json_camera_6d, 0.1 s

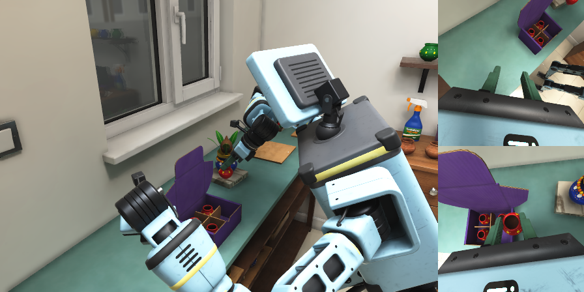R 25 67 1185, -62 61 49, 32 -38 87, 35. L -152 199 765, -7 44 89, 99 -4 10, 44. Base. Camera 752, 0 -92 -40
{"right": {"position": [0.025, 0.067, 1.185], "rotation": [-0.719, -0.693, -0.039, 0.316, -0.377, 0.871], "gripper": 0.035}, "left": {"position": [-0.152, 0.199, 0.765], "rotation": [-0.078, -0.897, 0.436, 0.994, -0.039, 0.097], "gripper": 0.044}, "base": [0.000, 0.000, 0.000]}

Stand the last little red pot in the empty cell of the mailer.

{"right": {"position": [0.028, 0.111, 1.160], "rotation": [-0.719, -0.692, -0.065, 0.283, -0.378, 0.882], "gripper": 0.022}, "left": {"position": [-0.152, 0.200, 0.765], "rotation": [-0.078, -0.897, 0.435, 0.994, -0.040, 0.097], "gripper": 0.044}, "base": [0.000, 0.000, 0.000]}
